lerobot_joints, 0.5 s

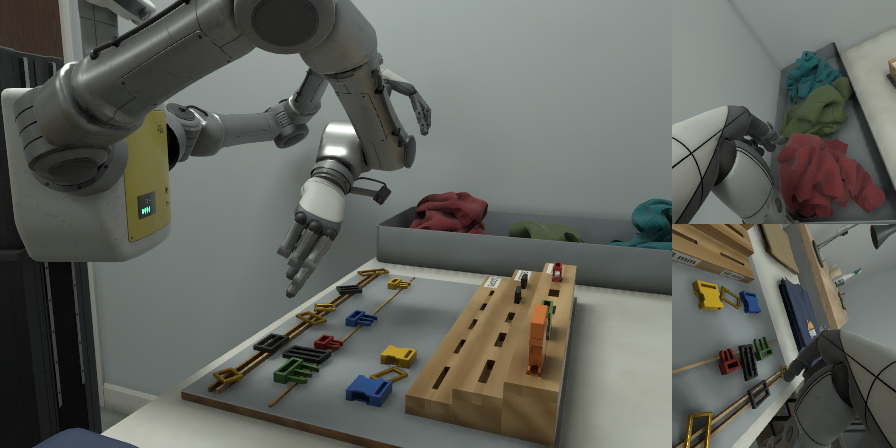R joints 110 50 -115 111 -68 103 -34, 407 -224 98, -46 -8 -88, 6 -100 6, 46, tips 12 8 134, 17 95 136, 7 47 80, -11 43 71. L joints 61 73 -22 124 75 -100 56, 591 326 294, 0 0 -100, -100 0 0, 104, tips 9 10 133, 25 -112 135, 6 -113 135, -11 -113 131. Torso joints 591. Base. Camera 490 -987 329, -3 98 -19, 100 3 0
{"right_j1.pos": 109.6, "right_j2.pos": 50.1, "right_j3.pos": -114.9, "right_j4.pos": 110.8, "right_j5.pos": -68.0, "right_j6.pos": 102.8, "right_j7.pos": -33.7, "right_grip.pos": 45, "right_thumb_x.pos": 11.6, "right_thumb_y.pos": 8.3, "right_thumb_z.pos": 134.2, "right_index_x.pos": 16.6, "right_index_y.pos": 94.7, "right_index_z.pos": 136.0, "right_middle_x.pos": 6.8, "right_middle_y.pos": 46.9, "right_middle_z.pos": 80.4, "right_ring_x.pos": -10.6, "right_ring_y.pos": 42.9, "right_ring_z.pos": 71.2, "left_j1.pos": 60.9, "left_j2.pos": 72.9, "left_j3.pos": -22.5, "left_j4.pos": 123.6, "left_j5.pos": 75.0, "left_j6.pos": -100.4, "left_j7.pos": 55.8, "left_grip.pos": 100, "left_thumb_x.pos": 8.8, "left_thumb_y.pos": 9.9, "left_thumb_z.pos": 133.1, "left_index_x.pos": 24.9, "left_index_y.pos": -112.5, "left_index_z.pos": 134.8, "left_middle_x.pos": 6.5, "left_middle_y.pos": -112.6, "left_middle_z.pos": 135.3, "left_ring_x.pos": -11.4, "left_ring_y.pos": -113.3, "left_ring_z.pos": 131.3, "t1.pos": 591.3, "forward.pos": 0.0, "left.pos": 0.0, "turn_left.pos": 0.0}

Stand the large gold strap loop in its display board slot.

{"right_j1.pos": 111.3, "right_j2.pos": 28.8, "right_j3.pos": -119.6, "right_j4.pos": 101.8, "right_j5.pos": -74.7, "right_j6.pos": 102.2, "right_j7.pos": -60.9, "right_grip.pos": 39, "right_thumb_x.pos": 12.6, "right_thumb_y.pos": 11.4, "right_thumb_z.pos": 134.2, "right_index_x.pos": 15.6, "right_index_y.pos": 90.1, "right_index_z.pos": 136.0, "right_middle_x.pos": 6.4, "right_middle_y.pos": 46.9, "right_middle_z.pos": 80.2, "right_ring_x.pos": -10.6, "right_ring_y.pos": 42.7, "right_ring_z.pos": 71.3, "left_j1.pos": 61.2, "left_j2.pos": 72.8, "left_j3.pos": -22.5, "left_j4.pos": 123.7, "left_j5.pos": 75.1, "left_j6.pos": -100.6, "left_j7.pos": 56.0, "left_grip.pos": 100, "left_thumb_x.pos": 8.8, "left_thumb_y.pos": 9.9, "left_thumb_z.pos": 133.1, "left_index_x.pos": 24.9, "left_index_y.pos": -112.5, "left_index_z.pos": 134.8, "left_middle_x.pos": 6.5, "left_middle_y.pos": -112.6, "left_middle_z.pos": 135.3, "left_ring_x.pos": -11.4, "left_ring_y.pos": -113.3, "left_ring_z.pos": 131.3, "t1.pos": 590.4, "forward.pos": 0.0, "left.pos": 0.0, "turn_left.pos": 0.0}
